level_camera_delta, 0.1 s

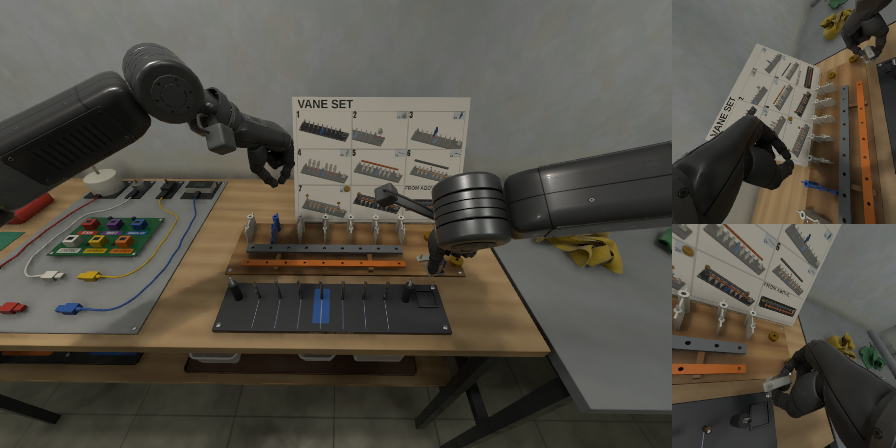R 185 369 305, 0 100 0, 55 0 84, 11, tips 15 30 124, 15 67 125, 6 45 63, -10 43 56, -22 42 51. L -110 262 417, -1 98 18, -80 10 -59, 0, tips 16 -39 122, 17 -53 123, 6 -43 73, -10 -40 65, -21 -39 58. Base. Head 0 32. Camera 1265, 0 67 74, 100 0 0

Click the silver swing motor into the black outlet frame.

R497500493500467500489t501511497i502488497m500500501r500500500l501500501 L491524508503516502505t499505501i499492502m500500502r500500502l500500502 B500500500
